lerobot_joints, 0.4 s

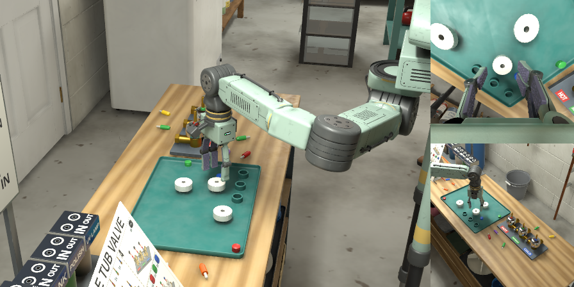R joints -80 99 83 118 -101 -91 90, 627 146 71, 0 0 -100, 78 -62 1, 59. Torso joints 559. Camera 205 1430 869, 28 -84 -47, -95 -32 1
{"j1.pos": -80.0, "j2.pos": 99.4, "j3.pos": 83.4, "j4.pos": 117.6, "j5.pos": -101.3, "j6.pos": -91.1, "j7.pos": 90.0, "grip.pos": 49, "t1.pos": 559.4}

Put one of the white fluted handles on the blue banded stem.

{"j1.pos": -79.8, "j2.pos": 97.2, "j3.pos": 86.2, "j4.pos": 118.2, "j5.pos": -98.1, "j6.pos": -89.6, "j7.pos": 89.6, "grip.pos": 49, "t1.pos": 559.4}
